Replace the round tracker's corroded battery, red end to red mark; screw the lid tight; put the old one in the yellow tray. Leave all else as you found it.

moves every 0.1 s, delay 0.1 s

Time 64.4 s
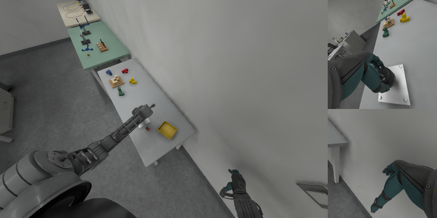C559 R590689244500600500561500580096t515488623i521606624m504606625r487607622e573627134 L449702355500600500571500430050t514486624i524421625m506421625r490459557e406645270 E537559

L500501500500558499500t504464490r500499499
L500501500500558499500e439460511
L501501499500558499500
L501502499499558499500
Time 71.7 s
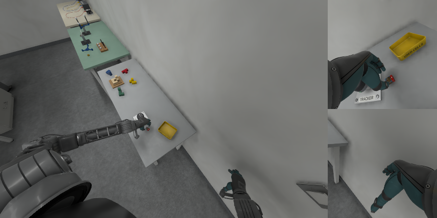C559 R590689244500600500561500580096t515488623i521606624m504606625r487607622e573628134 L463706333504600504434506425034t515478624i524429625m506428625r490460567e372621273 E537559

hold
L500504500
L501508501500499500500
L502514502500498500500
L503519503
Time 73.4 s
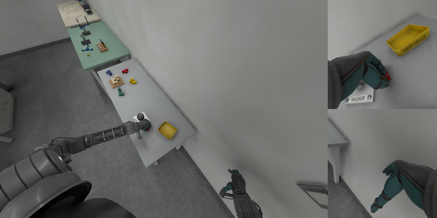C559 R590690244500600500561500580096t515488623i521606624m504606625r487607622e573628134 L464716335503600504436505423019t516476625i524442626m506442626r490460566e378628271 E537559

Lt501473492i498509496m499508495
Lt502472491i498510496m499509495r500500497
Li498511496m499510495r500500497
Li498512496r500500497
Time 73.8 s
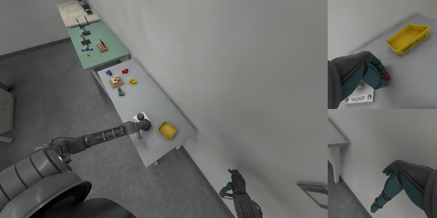C559 R590690244500600500561500580096t515488623i521606624m504606625r487607622e573628134 L464716335503600504436505423017t516473625i523441626m506441625r490460562e378628271 E537559

Lt501475492r500500497
Lr500500497
L499501498
L499495498r500499497
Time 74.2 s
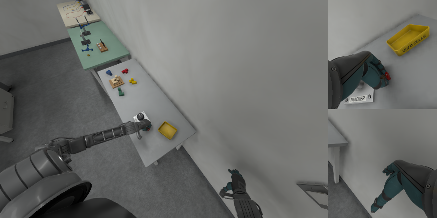C559 R590689244500600500561500580096t515488623i521606624m504606625r487607622e573628134 L464716334503600504436505423017t516473625i523441626m506441625r490460559e378628271 E537559

L501484499
L505475500500503500500
L514474499500509500500r500499499
L524477497500515500500
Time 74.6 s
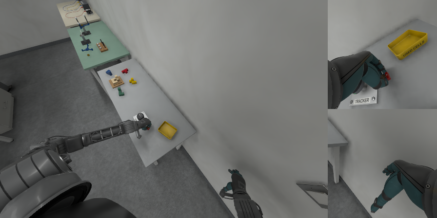C559 R590689244500600500561500580096t515488623i521606624m504606625r487607622e573627134 L467708334504600504432505427017t515473625i523441626m506441625r490459556e376624275 E537559

L537486494500522500500
L547494493500528500500
L552499493500532500500
L552501493500533500500
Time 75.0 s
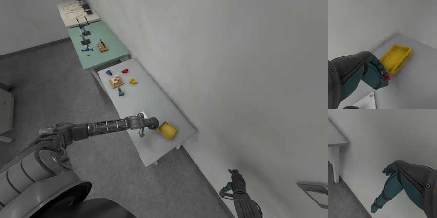C559 R590689244500600500561500580096t515488623i521606624m504606625r487607622e573628134 L485704331504600503409505458017t515473625i523441626m506441625r490458556e384620292 E537559

L548502494500530500500
L542501494499526499500
L530501495499519499500
L519500497500512500500
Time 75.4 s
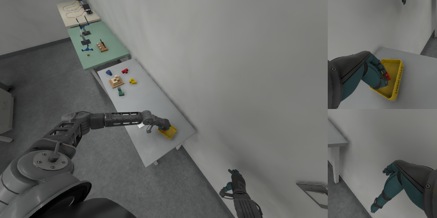C559 R590689244500600500561500580096t515488623i521606624m504606625r487607622e573628134 L503705329505600501400505494017t515473625i523441626m506441625r490458556e399621303 E537559

L508501498
L503500499
hold
hold
L500504500
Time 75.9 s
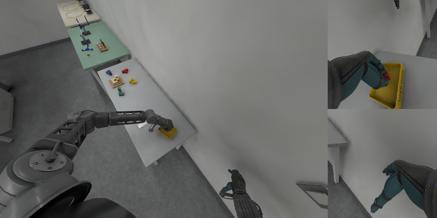C559 R590689244500600500561500580096t515488623i521606624m504606625r487607622e573628134 L505705328505600500400505499017t515473625i523441626m506441625r490458556e401621304 E537559

L500508500
L500514500
L500518500
L500519500
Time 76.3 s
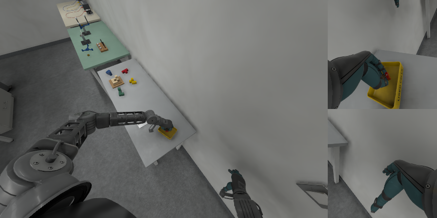C559 R590689244500600500561500580096t515488623i521606624m504606625r487607622e573628134 L505709328505600500400505498017t515473625i523441626m506441625r490458556e403623303 E537559

L500516500
L500511500
L500507500
hold
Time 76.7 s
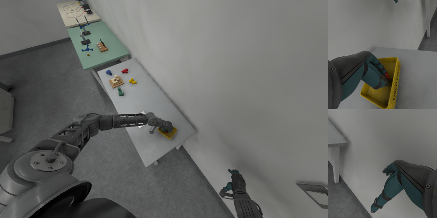C559 R590689244500600500561500580096t515488623i521606624m504606625r487607622e573628134 L505715328505600500400505499017t515473625i523441626m506441625r490458556e405626302 E537559

L500501500500501500500
hold
hold
Lt501481495i499510497m500508497r500499500
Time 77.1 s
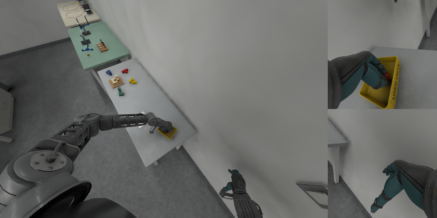C559 R590689244500600500561500580096t515488623i521606624m504606625r487607622e573628134 L505715328505600500400505499017t516473625i523441626m506441625r490458556e405626302 E537559

Lt500494499i500503499m500503499
Lt500501500i500499500m500499500r500501500
Lt500503500i499497500m500497500r500501500
Lt500505500i499495500m500495500
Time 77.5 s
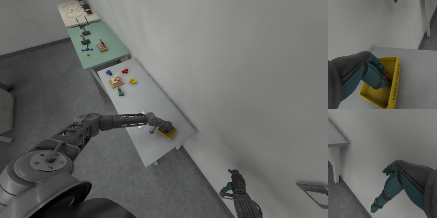C559 R590689244500600500561500580096t515488623i521606624m504606625r487607622e573628134 L505715328505600500400505499020t516474625i524440626m506440626r490458556e405626302 E537559

Li500491499m500492499r500501504
Lt499504499i500494499m500495499r500501505
Lr500501505
Lt499501499r500501506
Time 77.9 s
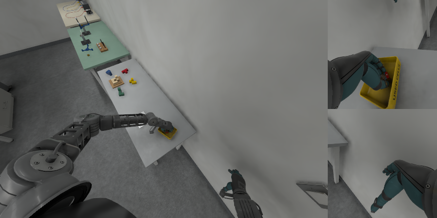C559 R590689244500600500561500580096t515488623i521606624m504606625r487607622e573628134 L505715328505600500400505499030t515477624i523432625m506433625r490459560e405626302 E537559

L499497499t499501500i500501500
L500491499t499500501m500500501
L500481500t500497501r500500501
L499473499t500496500r500500501
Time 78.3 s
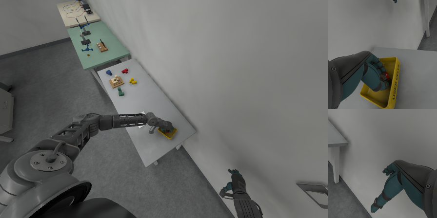C559 R590689244500600500561500580096t515488623i521606624m504606625r487607622e573628134 L505713328505600500400505499030t514478624i523433625m506432625r490460565e403624302 E537559

L496467495
L491464488500500501500t500505500i500493501m500493500
L486463481500500502500t500512500i500487500m500487499
L484464476499500503500
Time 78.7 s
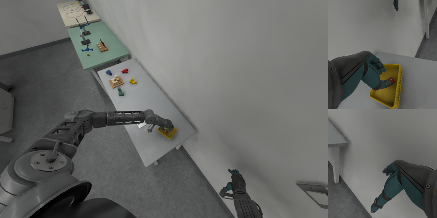C559 R590689244500600500561500580096t515488623i521606624m504606625r487607622e573628134 L502699324504600501400504499034t515477624i523429626m506429626r490460566e395617304 E537559

L483470475m500494500
L485476477500500502500
L489483483500500502500
L493489489
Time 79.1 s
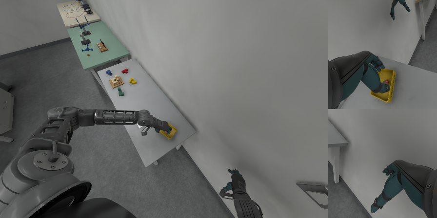C559 R590689244500600500561500580096t515488623i521606624m504606625r487607622e573627134 L496686314501600501400501499051t515486624i523420625m506420625r490460566e386610303 E537559

L497495495
hold
L500500500
hold
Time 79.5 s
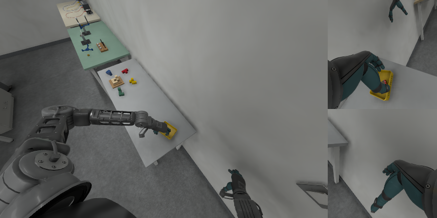C559 R590689244500600500561500580096t515488623i521606624m504606625r487607622e573628134 L494684312500600500400500499052t515486624i523420625m506420625r490460566e385609303 E537559

hold
hold
hold
hold
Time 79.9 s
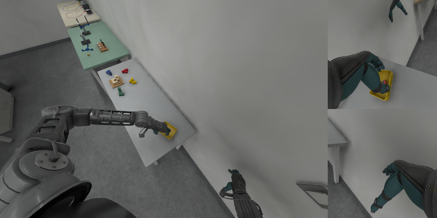C559 R590689244500600500561500580096t515488623i521606624m504606625r487607622e573628134 L494684312500600500400500499052t515486624i523420625m506420625r490460566e385608303 E537559

hold
hold
hold
hold
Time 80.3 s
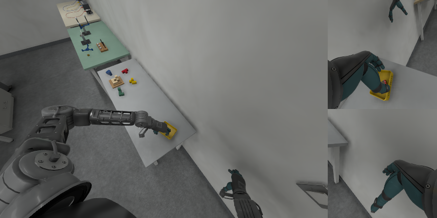C559 R590689244500600500561500580096t515488623i521606624m504606625r487607622e573628134 L494684312500600500400500499052t515486624i523420625m506420625r490460566e385609303 E537559

done
